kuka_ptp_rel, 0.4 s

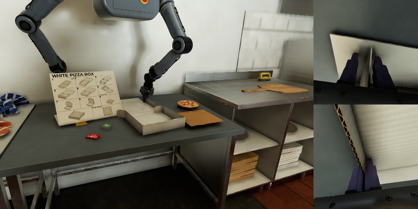R joints -39 7 -8 95 6 -33 13, 211 -256 19, 38 -4 -92, 12 99 1, 7. L joints 55 37 -124 77 -49 -1 -49, 229 310 37, -41 1 -91, -3 -100 0, 32. Torso joints 681. Base. Camera -1005 526 461, 76 -57 -31, -59 -81 2

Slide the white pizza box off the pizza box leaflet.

R: PTP_REL {A1 -0.15, A2 0.01, A3 -0.01, A4 0.48, A5 0.06, A6 -0.33, A7 -0.06}
R: GRIP(0.5)
L: PTP_REL {A1 -0.13, A2 -0.85, A3 0.11, A4 -0.08, A5 -0.26, A6 -0.29, A7 0.29}
L: GRIP(0.0)
